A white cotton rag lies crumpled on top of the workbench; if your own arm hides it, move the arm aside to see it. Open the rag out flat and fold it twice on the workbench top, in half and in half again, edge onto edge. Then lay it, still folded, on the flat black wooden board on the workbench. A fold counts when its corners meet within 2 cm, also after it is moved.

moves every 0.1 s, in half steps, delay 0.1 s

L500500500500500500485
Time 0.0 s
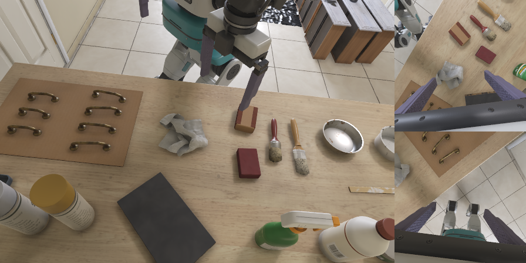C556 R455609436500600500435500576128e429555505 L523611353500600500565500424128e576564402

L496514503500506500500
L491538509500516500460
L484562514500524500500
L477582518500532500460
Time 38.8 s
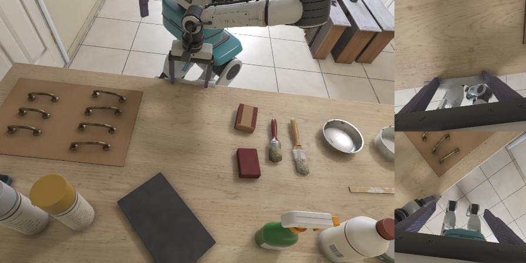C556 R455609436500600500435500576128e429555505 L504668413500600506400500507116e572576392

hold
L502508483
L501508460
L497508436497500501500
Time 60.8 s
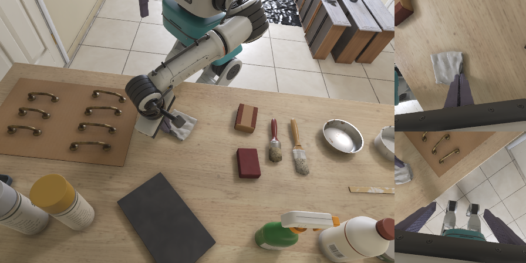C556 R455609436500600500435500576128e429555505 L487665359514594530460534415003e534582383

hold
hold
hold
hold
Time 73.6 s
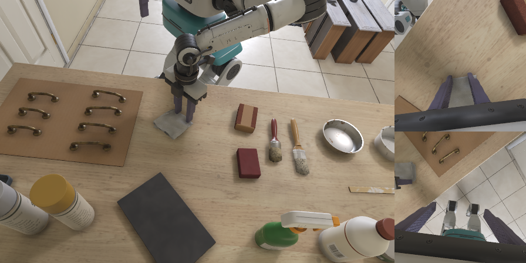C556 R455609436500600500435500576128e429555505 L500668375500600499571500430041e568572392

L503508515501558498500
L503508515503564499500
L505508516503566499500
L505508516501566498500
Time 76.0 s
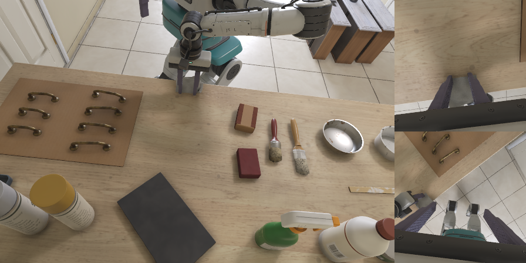C556 R455609436500600500435500576128e429555505 L503668404500600502400500507041e574582390

L506506553505500498500
L504506531
hold
hold
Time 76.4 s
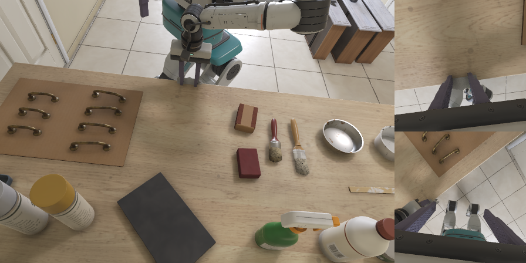C556 R455609436500600500435500576128e429555505 L503668413500600504400500507041e572579390

hold
hold
hold
hold
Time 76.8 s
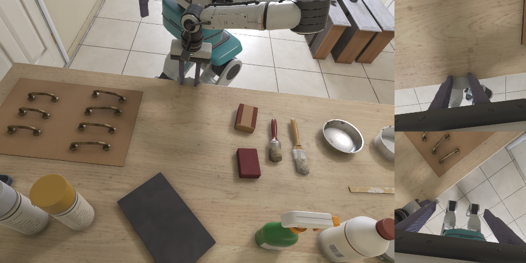C556 R455609436500600500435500576128e429555505 L503668413500600505400500507041e572579390

hold
hold
hold
hold
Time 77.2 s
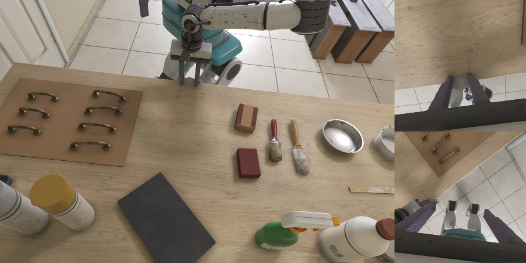C556 R455609436500600500435500576128e429555505 L503668413500600505400500507041e572579390

hold
L500506478
L500506453500502500500
L498506429497500501500
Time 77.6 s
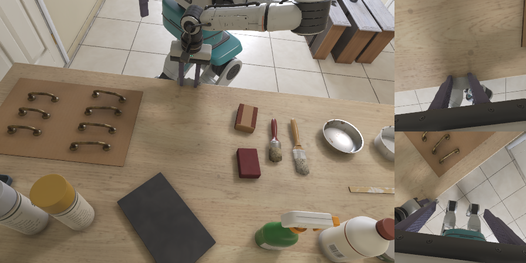C556 R455609436500600500435500576128e429555505 L503668410500600505400500507041e573580390

L498506418496500500500
L496506412
L497506411496500498500
L497506411494500499500
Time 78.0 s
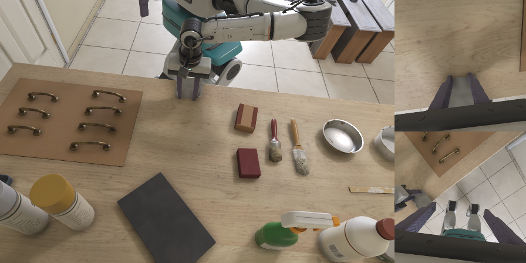C556 R455609436500600500435500576128e429555505 L502668394500600504400499507041e575584390

L497506411
L496506412
L495506414496502500500
L498506427
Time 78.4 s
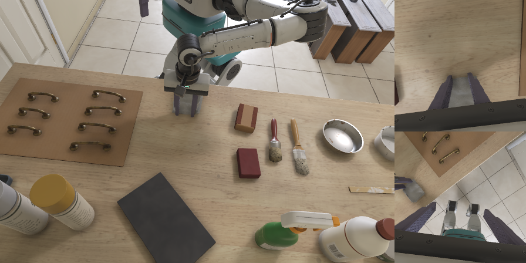C556 R455609436500600500435500576128e429555505 L500668375500600503400500507041e573583389

L499506445496500500500
L499506468
L500506487
hold
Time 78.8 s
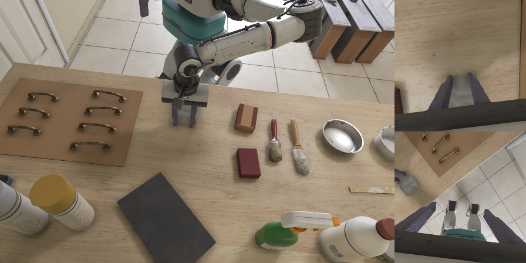C556 R455609436500600500435500576128e429555505 L500668366500600501400499507041e569583388

hold
L501482498
L502458501498496499500
L500454504498470499500
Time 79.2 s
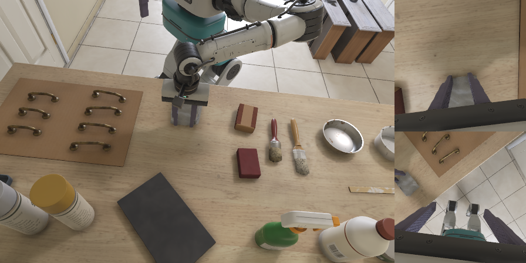C556 R455609436500600500435500576128e429555505 L500665365500600501400500507041e570582388

L499464511500442500500
L501472512500428500500
L502476513500424500497
L502476514500424500500
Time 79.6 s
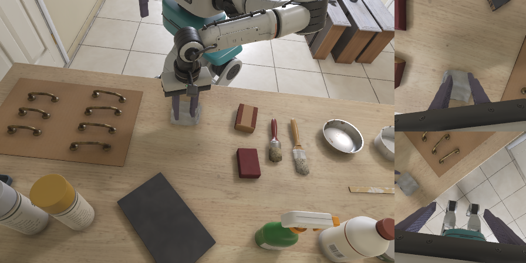C556 R455609436500600500435500576128e429555505 L500657368500600500407500463041e571579390

L501478516500426500500
L501478516500426500500
L502476514500424500497
L502476514501424498500
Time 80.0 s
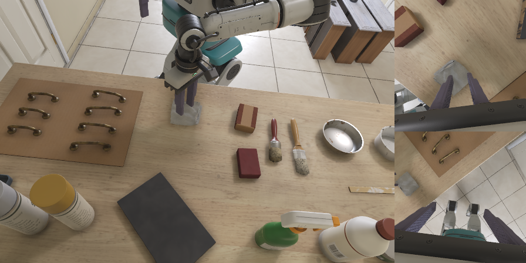C556 R455609436500600500435500576128e429555505 L500652371499600499442499419035e572574393

L502478514501428498500
L501484512500442500500
L501488507500458500500
L501494503502478501500
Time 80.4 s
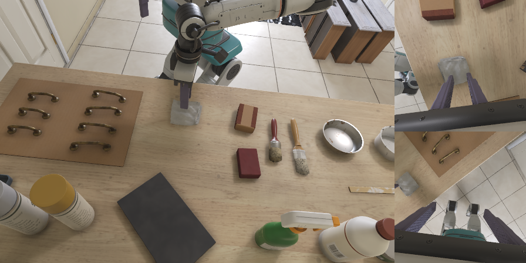C556 R455609436500600500435500576128e429555505 L501648374500600499487499401035e572570395

L500498500
L500500500500500500500
hold
L501502503500500500495
